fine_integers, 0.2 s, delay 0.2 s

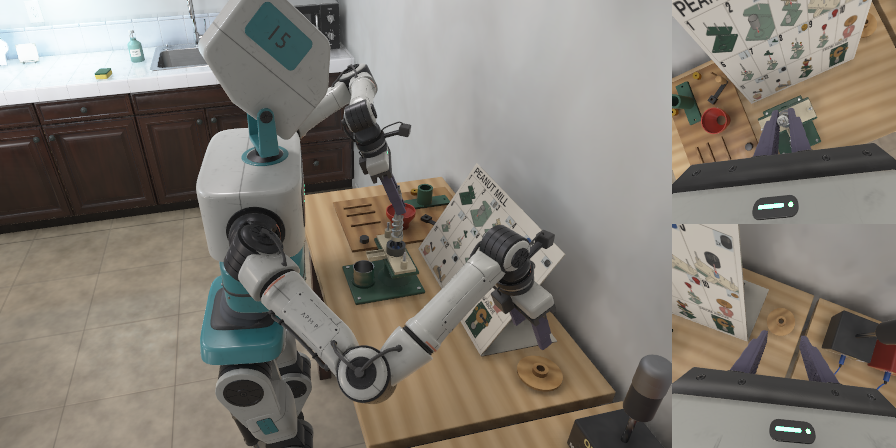R 573 -334 181, 39 16 -91, 36 -93 0, 60. L 381 59 232, 37 -4 -93, -13 -99 0, 16. Base. Camera 171 -1033 924, 4 83 -56, 100 -7 -3
57283,-33354,18071,-29387,-5448,-6487,6041,38147,5866,23219,30573,-1953,5973,1636,0,0,0

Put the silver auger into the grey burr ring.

57264,-33346,18068,-29385,-5450,-6491,6041,38097,5841,22362,30574,-1951,5972,0,2,0,0
